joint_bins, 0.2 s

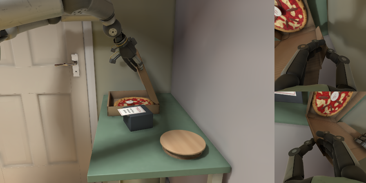R joints 107 -4 -101 70 -57 -10 61, 689 182 263, 57 31 -76, -30 94 16, 1, tips 0 -21 145, 23 -2 144, 0 -2 144, -23 4 147. L joints 113 52 -113 70 -57 5 -9, 751 448 256, 55 -2 -83, 43 87 26, 1, tips 0 15 145, 23 4 144, 0 -3 145, -23 -23 147. Torso joints 715. Base. Camera 401 -737 440, 28 91 -30, 96 -30 0

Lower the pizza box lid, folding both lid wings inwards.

121 128 135 134 128 113 153 0 128 128 128 128 128 128 128 128 128 128 127 127 123 140 138 147 130 116 162 0 128 128 128 128 128 128 128 128 128 128 128 128 128 128 128 128
